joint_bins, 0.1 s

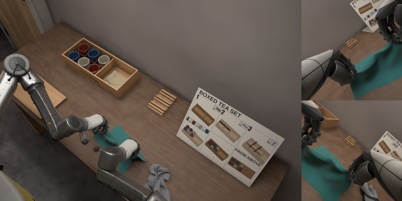R joints 75 59 -89 139 33 -81 102, 548 -117 84, 5 0 -100, 100 7 5, 0, tips 18 45 133, 25 61 135, 6 60 135, -11 56 131. L joints 91 51 -105 138 33 -77 116, 543 67 82, 8 -1 -100, -99 8 -8, 0, tips 18 -46 132, 25 -59 135, 7 -58 135, -11 -54 131. Torso joints 636. Base. Camera 230 -558 1300, 41 38 -83, 66 -75 -2

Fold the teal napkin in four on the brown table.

127 127 128 127 127 128 128 0 128 128 128 128 128 128 128 128 128 128 128 128 128 128 128 128 128 128 128 0 128 128 128 128 128 128 128 128 128 128 128 128 128 128 128 128
